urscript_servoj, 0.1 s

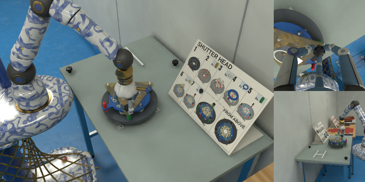R joints 11 25 -22 107 12 51 109, 445 -211 117, 0 0 -100, -85 -53 0, 27, tips 0 -22 146, 18 11 147, -19 10 146. Torso joints 534. Base. Camera 278 -1025 994, 18 70 -69, 96 -29 -4
servoj([0.1891, 0.4339, -0.3873, 1.8621, 0.2094, 0.8820, 1.9009])
rq_move(206)
set_thumb([0.000, -0.022, 0.146])
set_index([0.018, 0.011, 0.147])
set_middle([-0.019, 0.010, 0.146])
set_torso([0.534])
set_base([0.000, 0.000, 0.0000])

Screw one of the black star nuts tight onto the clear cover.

servoj([0.0914, 0.4541, -0.5107, 1.8625, 0.2789, 0.8923, 2.3715])
rq_move(233)
set_thumb([0.000, -0.012, 0.142])
set_index([0.004, 0.003, 0.140])
set_middle([-0.006, 0.002, 0.140])
set_base([0.000, 0.000, -0.0003])
